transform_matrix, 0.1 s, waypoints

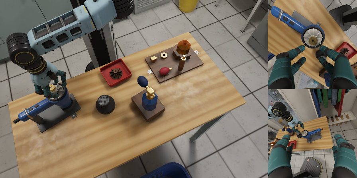R 415 -281 411, 58 56 -60, 44 -83 -34, 112, tips 19 -66 131, 19 66 131, -19 66 131, -19 -66 131. L 527 14 215, 1 1 -100, -95 32 -1, 36, tips 19 26 131, 19 -26 132, -19 -26 131, -19 26 131. Base. Camera 833 353 824, -46 -6 -89, -7 100 -4
right matrix: 0.683 0.445 0.579 0.415 0.067 -0.828 0.557 -0.281 0.727 -0.341 -0.595 0.411; gripper: 0.112; thumb: 0.019 -0.066 0.131; index: 0.019 0.066 0.131; middle: -0.019 0.066 0.131; ring: -0.019 -0.066 0.131
left matrix: -0.320 -0.947 0.011 0.527 -0.947 0.320 0.008 0.014 -0.012 -0.008 -1.000 0.215; gripper: 0.036; thumb: 0.019 0.026 0.131; index: 0.019 -0.026 0.132; middle: -0.019 -0.026 0.131; ring: -0.019 0.026 0.131
base: 0.000 0.000 0.000

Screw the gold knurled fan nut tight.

right matrix: 0.682 0.445 0.580 0.415 0.068 -0.829 0.556 -0.281 0.728 -0.340 -0.596 0.411
left matrix: 0.458 -0.889 0.003 0.509 -0.889 -0.458 0.005 0.007 -0.003 -0.005 -1.000 0.224; index: 0.019 -0.027 0.132; middle: -0.019 -0.025 0.131; ring: -0.019 0.025 0.131
base: 0.000 0.000 -0.001
